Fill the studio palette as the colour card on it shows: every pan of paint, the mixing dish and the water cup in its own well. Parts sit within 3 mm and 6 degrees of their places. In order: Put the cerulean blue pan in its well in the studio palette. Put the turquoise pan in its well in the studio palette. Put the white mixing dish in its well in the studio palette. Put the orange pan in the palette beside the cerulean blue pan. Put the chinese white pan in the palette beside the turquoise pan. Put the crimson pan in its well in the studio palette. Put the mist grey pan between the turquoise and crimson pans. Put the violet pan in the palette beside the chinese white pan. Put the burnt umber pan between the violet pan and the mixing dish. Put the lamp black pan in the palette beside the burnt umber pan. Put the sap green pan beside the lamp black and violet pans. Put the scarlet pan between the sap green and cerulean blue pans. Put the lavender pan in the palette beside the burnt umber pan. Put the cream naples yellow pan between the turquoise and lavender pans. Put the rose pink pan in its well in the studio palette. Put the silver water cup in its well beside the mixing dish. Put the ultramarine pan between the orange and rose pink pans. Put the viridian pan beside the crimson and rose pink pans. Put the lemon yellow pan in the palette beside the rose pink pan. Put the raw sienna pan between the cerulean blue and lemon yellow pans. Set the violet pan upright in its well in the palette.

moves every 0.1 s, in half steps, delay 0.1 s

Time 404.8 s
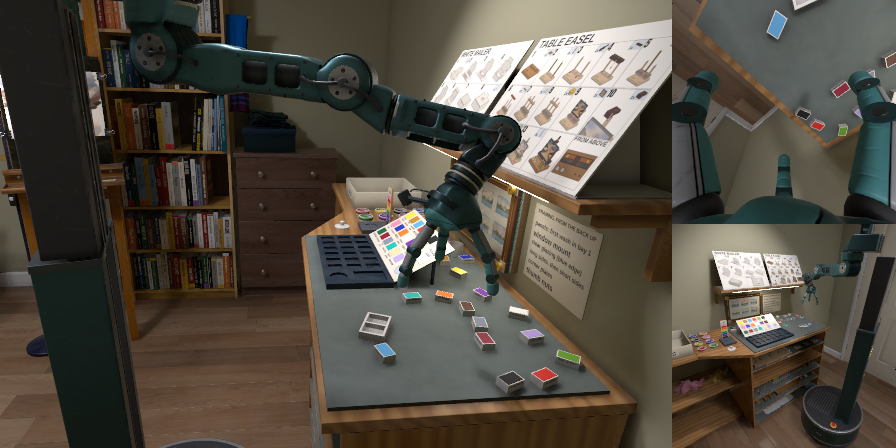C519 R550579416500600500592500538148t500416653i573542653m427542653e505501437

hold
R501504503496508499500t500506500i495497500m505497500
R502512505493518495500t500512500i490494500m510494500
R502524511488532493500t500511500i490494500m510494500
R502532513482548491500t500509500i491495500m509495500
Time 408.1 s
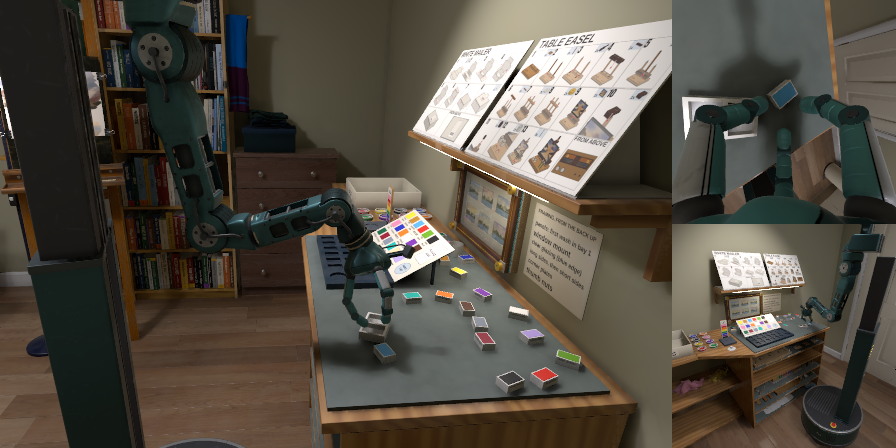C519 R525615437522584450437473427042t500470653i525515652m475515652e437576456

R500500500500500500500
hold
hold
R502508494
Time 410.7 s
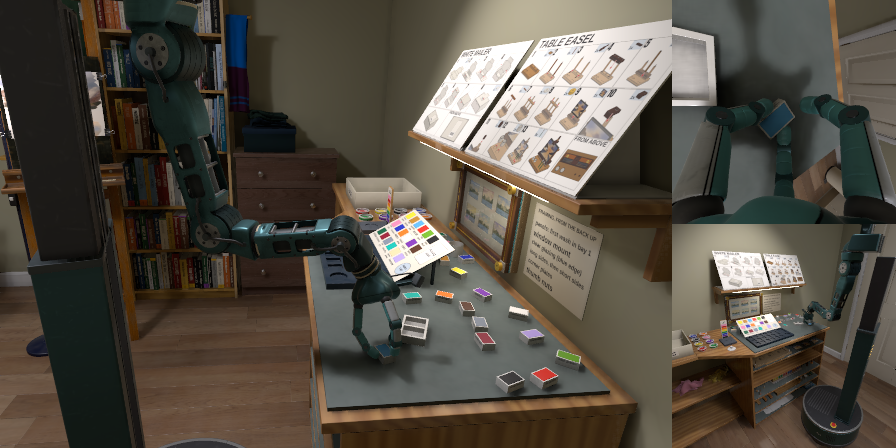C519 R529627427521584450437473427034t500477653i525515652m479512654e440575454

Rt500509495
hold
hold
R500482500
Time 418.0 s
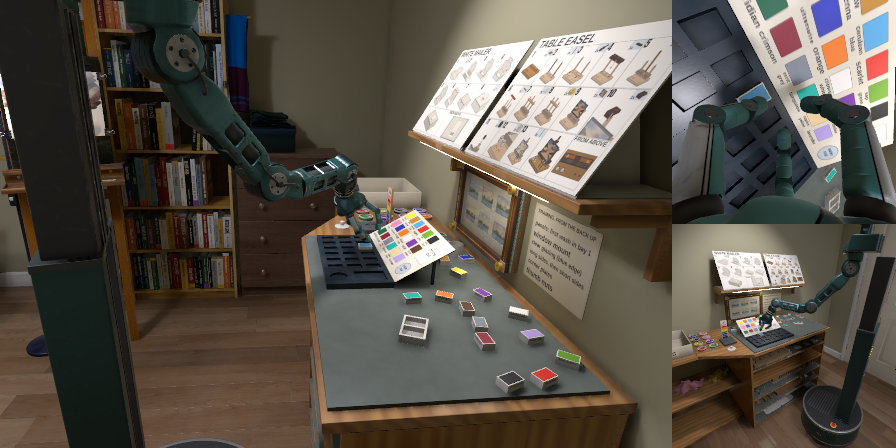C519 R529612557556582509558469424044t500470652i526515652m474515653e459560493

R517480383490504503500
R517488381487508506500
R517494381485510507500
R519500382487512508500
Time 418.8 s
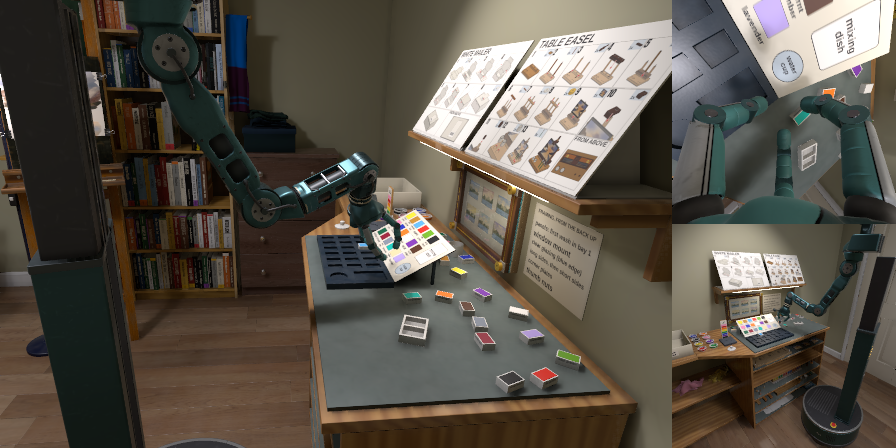C519 R536608506549587493554464424044t500470652i526515652m474515653e459568472

R540536408514496509500
R537534439519492505500
R528526470518492502500
R512514490510494502500
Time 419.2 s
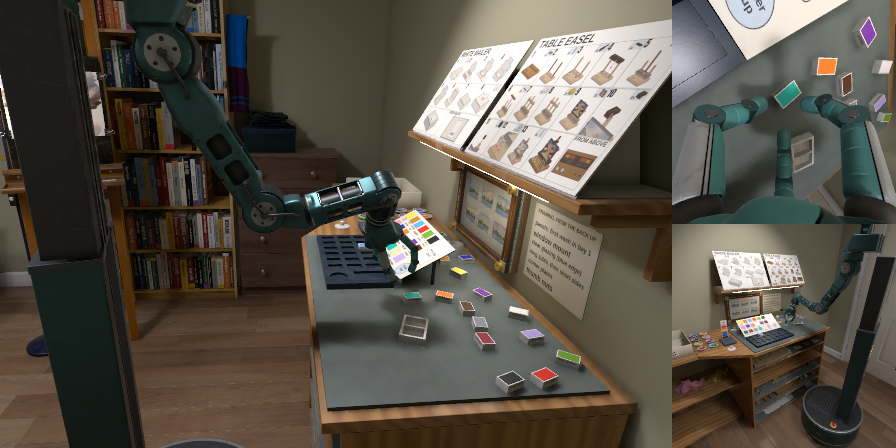C519 R544614487544590502557474422044t500470652i526515652m474515653e464566463

R503504499504498499500
hold
hold
R512512502498498499500
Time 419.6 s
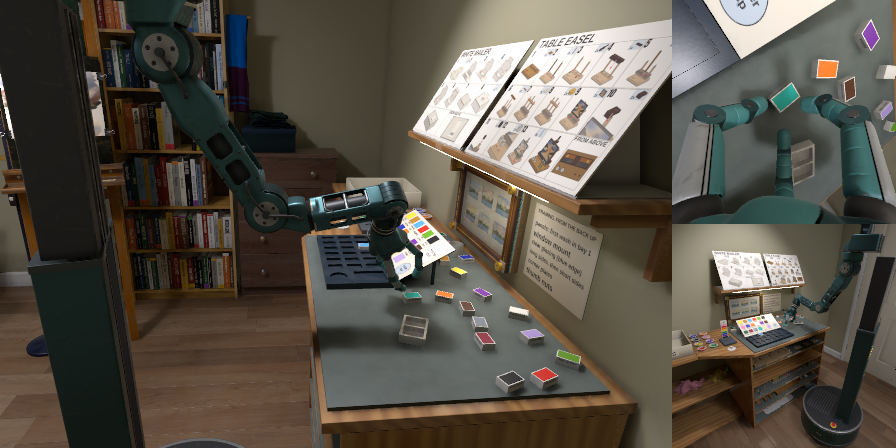C519 R545616486543590508560479423044t500470652i526515652m474515653e465566461

R522526504
R526530505500498500500
R524528504500496500500
R522526504
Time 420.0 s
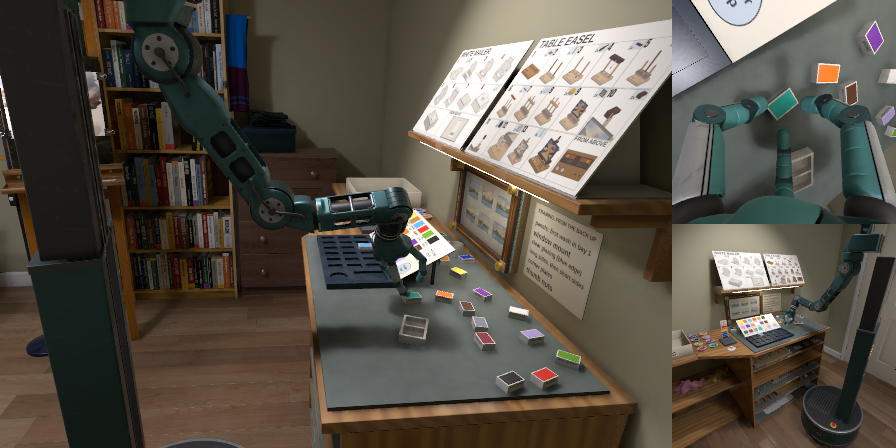C519 R549621486543590508560478423044t500470652i526515652m474515653e469563461

R518522502
R514518503
R509512503
R506506502
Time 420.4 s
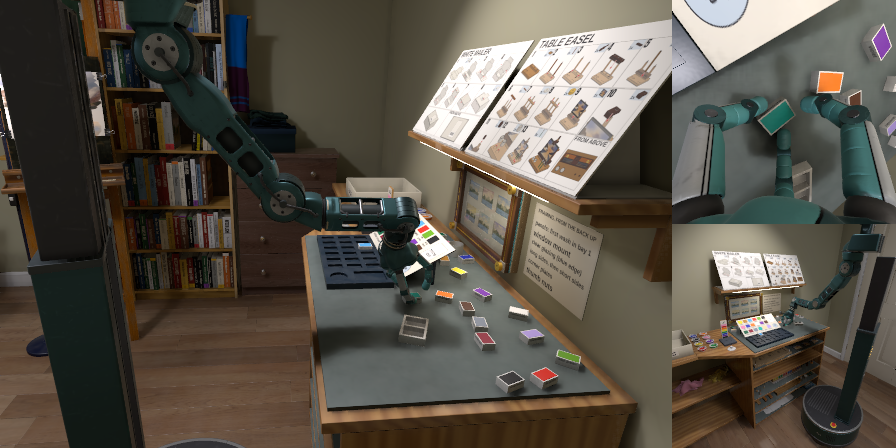C519 R553626487543590509562478424044t500470652i526515652m474515653e474560462

hold
hold
hold
Rt500509500m506497500
hold
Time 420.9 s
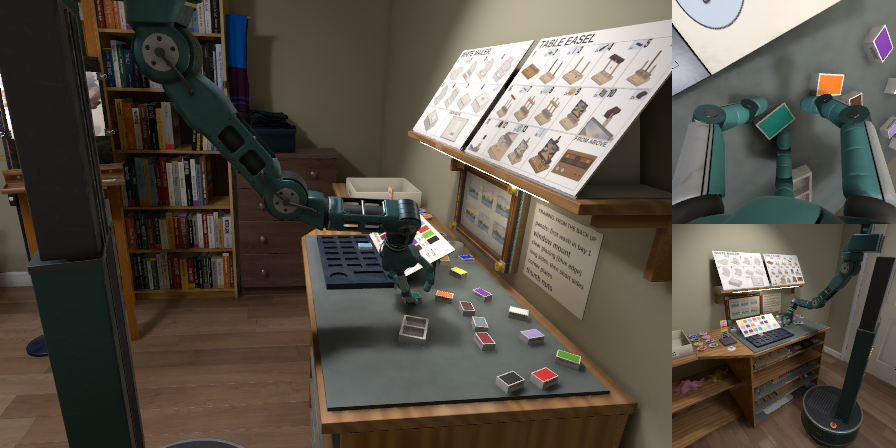C519 R554627487543590509562478424044t500470652i526515652m474515653e475559462

Rt500507500m506497500
Rm504497500
Rt500503500m507496499
Rt500504500m507496499
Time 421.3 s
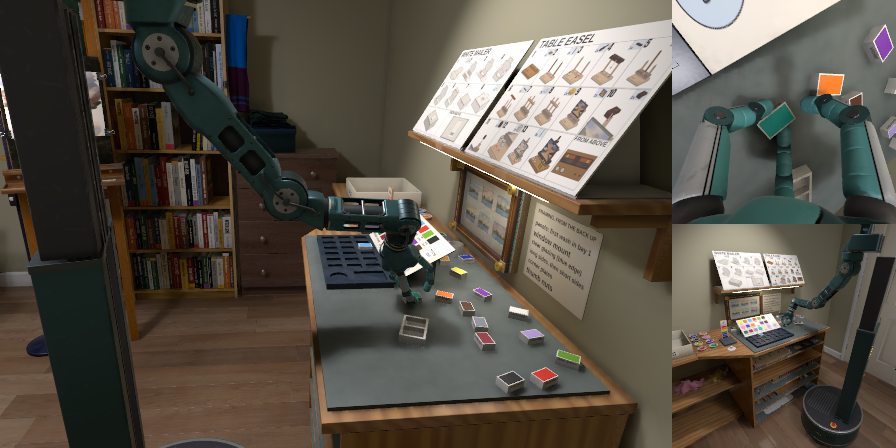C519 R554627487543590509562478424036t500477653i526515652m478513653e475559462

Rt500506499m508495498
Rt500507498m510494496
Rt500508496
Rt500508495
hold
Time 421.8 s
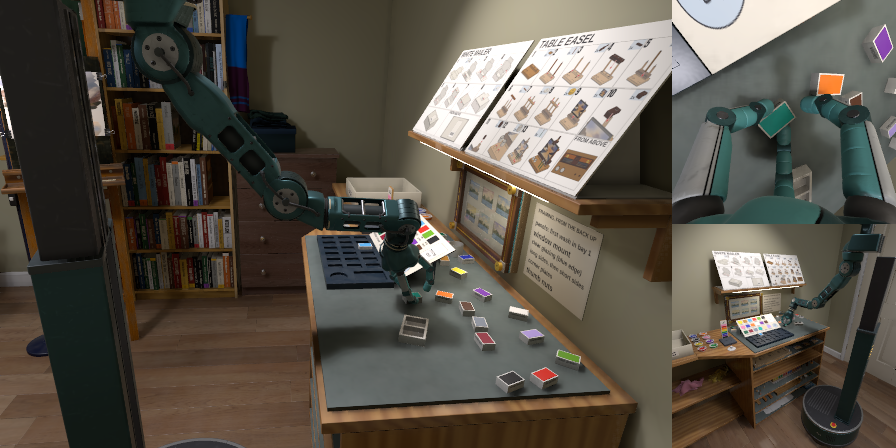C519 R554627487543590509562478424034t500478653i526515652m480512654e475559462

hold
R500482500
R499466502
R498460506496502494500
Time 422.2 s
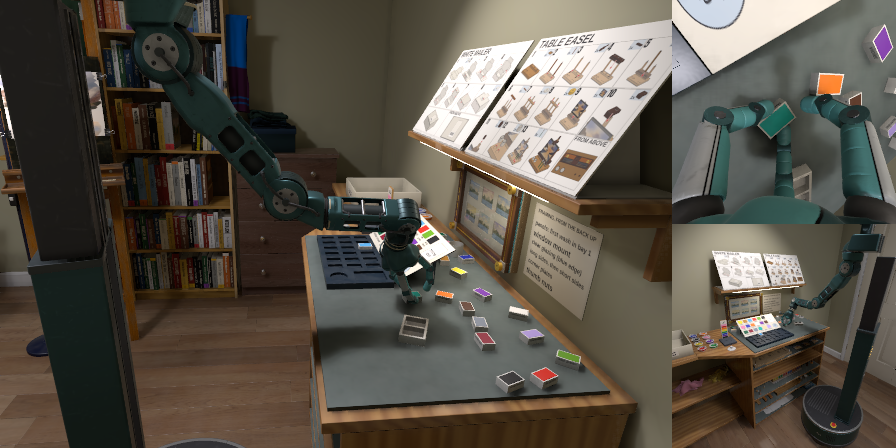C519 R554625487543590509562478424034t500478652i526515652m480512654e475559462

R491462512492504487500
R475456529491506478500
R456450550492506474500
R438452571499504478500
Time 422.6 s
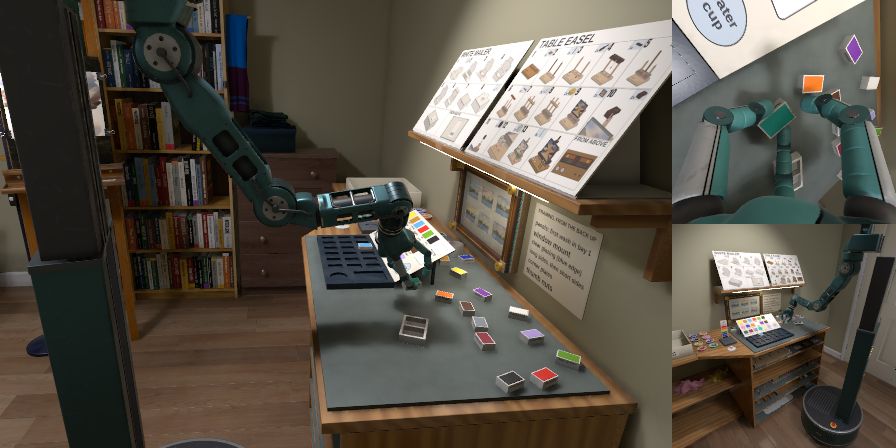C519 R552616490552586504557469424034t500478652i526515652m480512654e467564464

R428460589507500486500
R422470597515498495500
R420480599516496502500
R420488597517494506500
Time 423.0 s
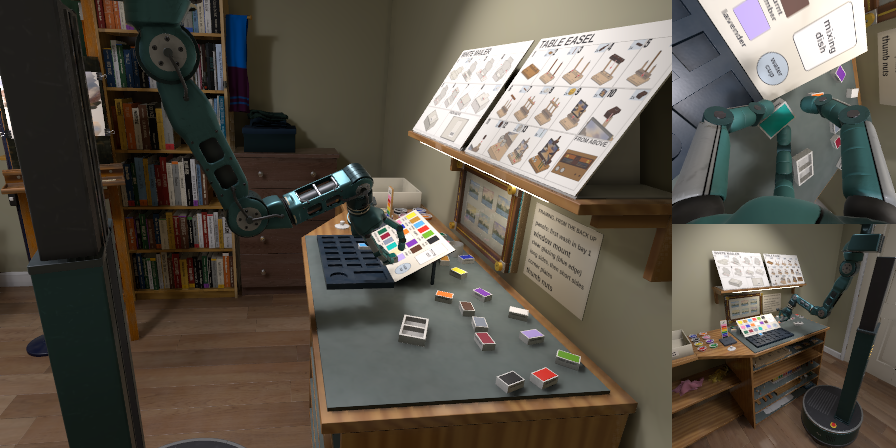C519 R537607508561579506552466422034t500478652i526515652m480512654e451571468

R418494598518492509500
R417502600517494511500
R418510598512496513500
R421522595508500513500
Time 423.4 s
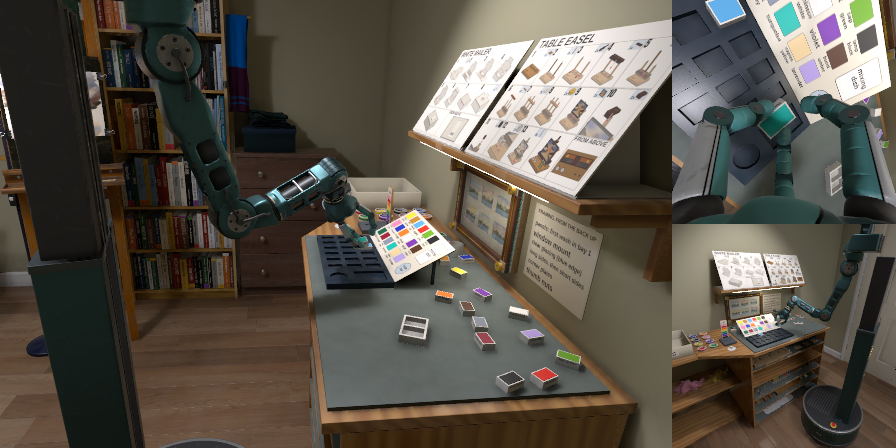C519 R519606530556581518557479421034t500478652i526515652m480512654e443573471

R428534587500506511500
R447542564493512508500
R467540539487514506500
R484526515490508503500
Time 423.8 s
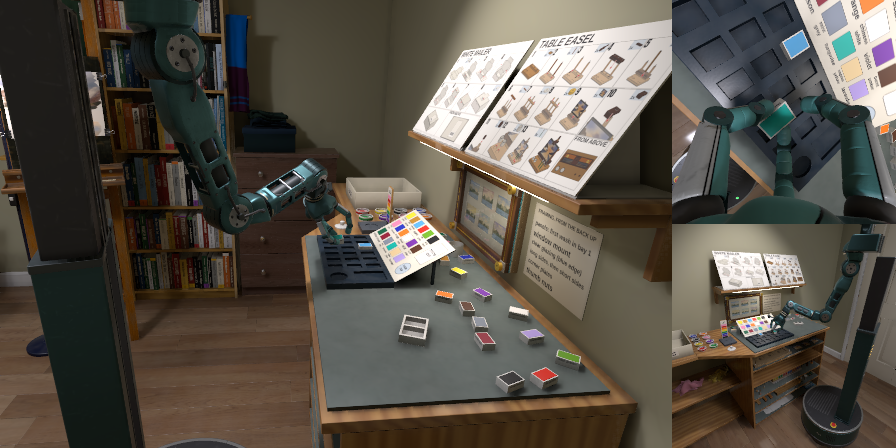C519 R503613548550585516555483418034t500478652i526515652m480512654e441573477

R496508505
hold
hold
hold
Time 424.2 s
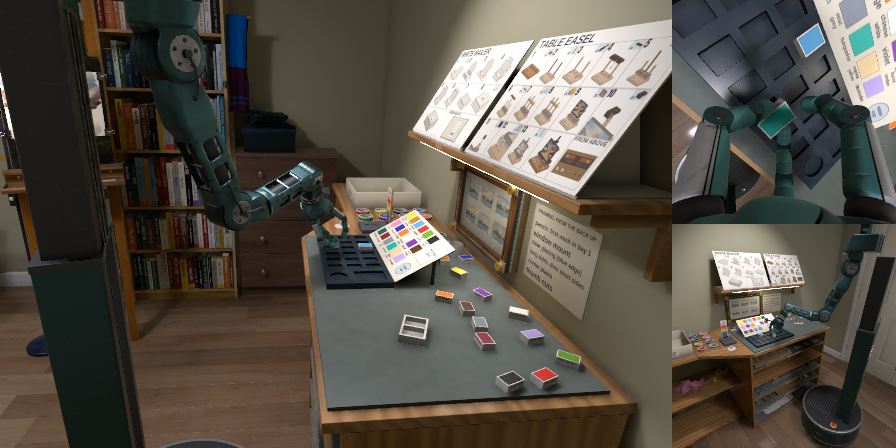C519 R501616550549586510552480417034t500478652i526515652m480512654e441572479

hold
R502506501494502500500
R504512501489504500500
R504516501491502501500
